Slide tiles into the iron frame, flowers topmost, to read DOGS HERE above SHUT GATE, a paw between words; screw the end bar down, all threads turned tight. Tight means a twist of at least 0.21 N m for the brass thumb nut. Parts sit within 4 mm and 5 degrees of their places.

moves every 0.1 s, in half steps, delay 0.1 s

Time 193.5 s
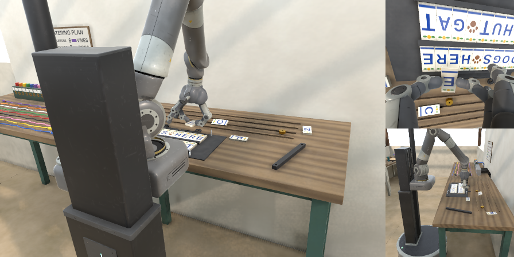C522 R493609541486598511413483547027t500472658i530595676m500523660r470596676e492472463

R520504383
R519512395497500503500
R514522409499500504500
R511532441
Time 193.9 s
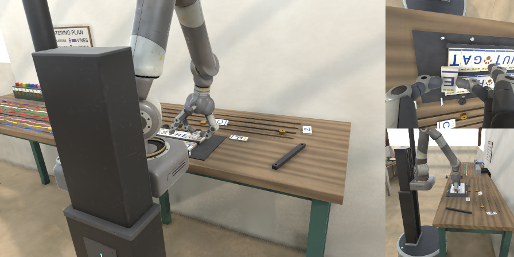C522 R497611515484598511414481547027t500472658i530595676m500523660r470596676e484467451

R507540470
R502534488497498500500
R500520497
R498506499m500494498r500499500
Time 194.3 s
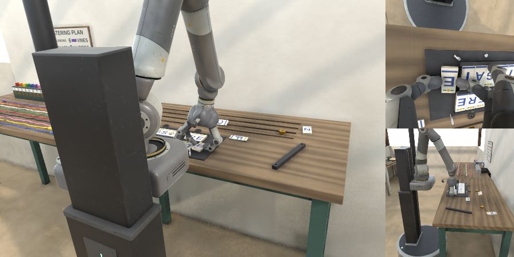C522 R499620506482598510414479546027t500473658i530595676m500523660r470596676e490469450

R500500500t500502499i500503498m500496499r500503498
Rt500503499i500507496m500495498r500507497
Ri500508496r500508496
Rt500502499i500508496m500496498r500507496
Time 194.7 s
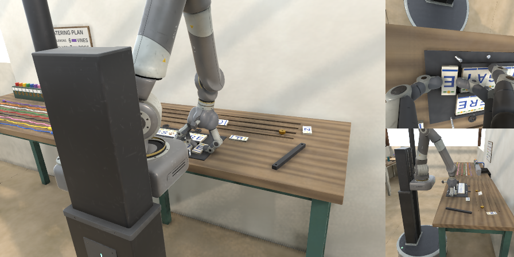C522 R499621506482598510414479546027t500473658i530597675m500523661r470598675e492469450

Ri500507496r500506496
Ri500506497r500506496
Ri500505497r500505497
hold
